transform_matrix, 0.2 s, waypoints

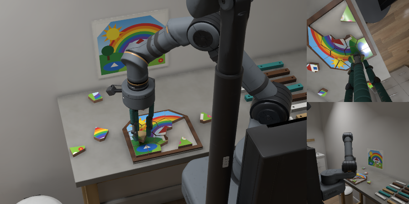R 406 242 844, 1 0 -100, -98 -21 -1, 36. Base. Camera -728 488 1947, 74 -19 -64, -27 -96 -2
matrix: 0.212 -0.977 0.007 0.406 -0.977 -0.212 0.003 0.242 -0.001 -0.007 -1.000 0.844; gripper: 0.036
base: 0.000 0.000 0.000

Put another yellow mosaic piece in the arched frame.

matrix: -0.443 -0.897 -0.002 0.377 -0.897 0.443 -0.003 0.188 0.004 0.001 -1.000 0.840; gripper: 0.000
